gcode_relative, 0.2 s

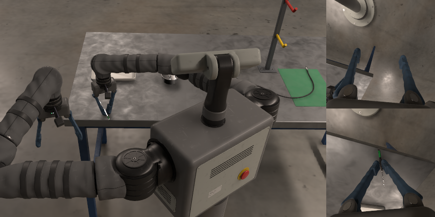R 644 4 13, 0 0 -100, 17 99 0, 6. L 430 300 177, 0 0 -100, 35 94 0, 124. Camera -490 585 1090, 60 -48 -64, -60 -80 4

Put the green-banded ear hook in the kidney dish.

T1 G91 G1 X-0.7 Y-22.3 Z-0.3 A0.1 B-0.2 C10.5 S8.0
T2 G91 G1 X0.1 Y-0.1 Z0.0
